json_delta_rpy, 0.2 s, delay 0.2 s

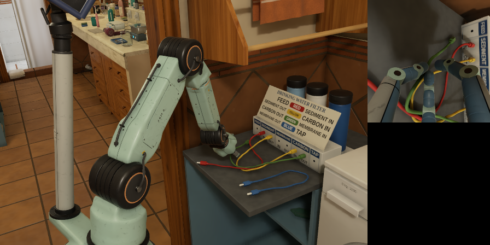R 562 139 769, 71 29 -64, 62 -68 38, 11, tips 0 -10 148, 17 10 146, -10 6 148. Base. Camera -432 -716 1487, 60 69 -41, 73 -68 -7

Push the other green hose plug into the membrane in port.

{"arm": {"position": {"x": -5.7, "y": 3.9, "z": -0.4}, "rotation": {"roll": -0.1, "pitch": 0.4, "yaw": 2.5}, "grip": 0.05}}
